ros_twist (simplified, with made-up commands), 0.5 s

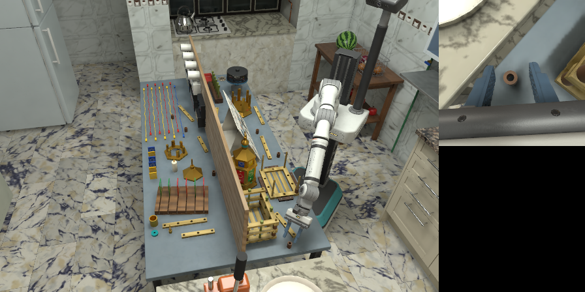R 891 211 68, 61 2 -79, 3 -100 0, 42. Base. Camera 1823 480 1369, -62 -45 -64, -58 81 0

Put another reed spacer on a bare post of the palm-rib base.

twist: {linear: {x: 0.002, y: 0.009, z: -0.085}, angular: {x: 0.00, y: 0.00, z: 0.00}}
gripper: {position: 0.042}
cmd_vel: {linear: {x: 0.000, y: 0.000}, angular: {z: 0.000}}
